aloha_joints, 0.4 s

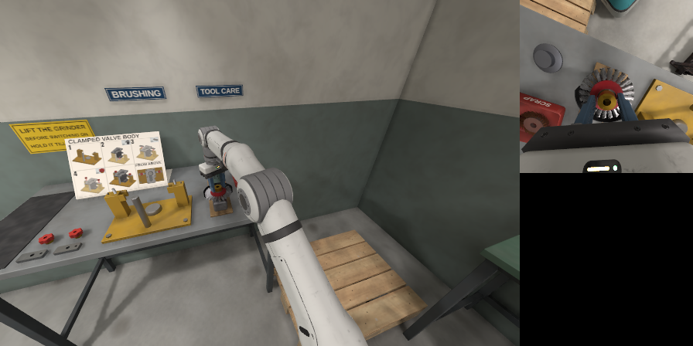R joints -39 45 49 0 86 167, 592 425 927, 0 -1 -100, -79 62 0, 40. Torso joints 312. Base. Camera 13 163 1367, 85 12 -52, 14 -99 0
[-0.676, 0.786, 0.851, -0.005, 1.509, 2.910, 0.36, 0.312, 0.000, 0.000, 0.000]

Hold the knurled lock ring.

[-0.676, 0.794, 0.834, -0.001, 1.520, 2.028, 0.36, 0.312, 0.000, 0.000, 0.000]
